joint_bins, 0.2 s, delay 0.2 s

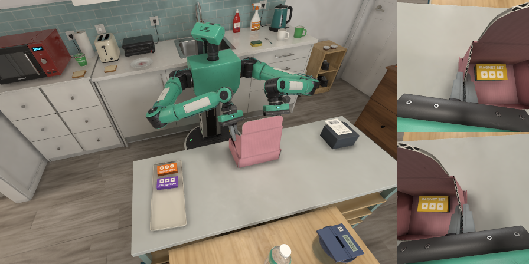R joints 91 27 -69 101 -117 95 58, 666 -70 153, 57 7 -82, 15 -99 2, 2. L joints 88 36 -66 104 -116 93 51, 669 142 149, 57 -8 -82, -18 -98 -3, 2. Torso joints 457. Base. Camera 1289 -339 842, -72 11 -69, 23 97 -8

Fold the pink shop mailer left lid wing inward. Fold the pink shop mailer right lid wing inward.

124 128 120 145 99 130 157 0 122 130 122 147 99 128 157 0 128 128 128 128
